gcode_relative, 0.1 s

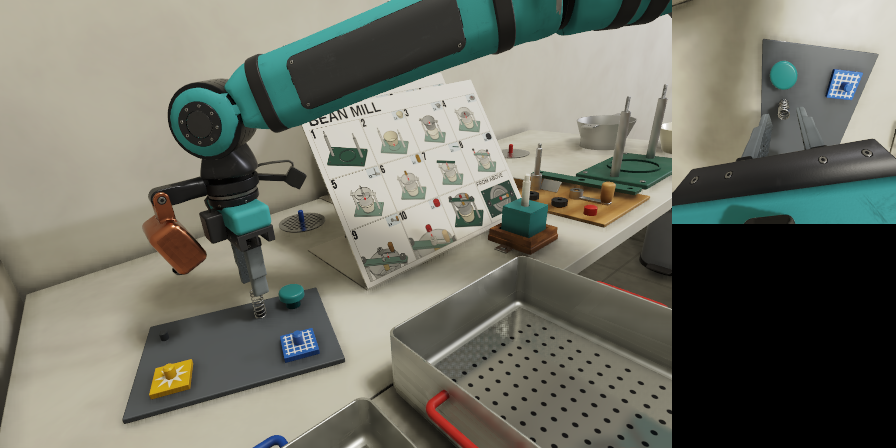R 836 -123 69, 0 0 -100, -52 86 0, 36. Camera 712 349 343, 0 -92 -40, -99 5 -11

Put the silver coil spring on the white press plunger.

G91 G1 X0.2 Y0.0 Z-6.1
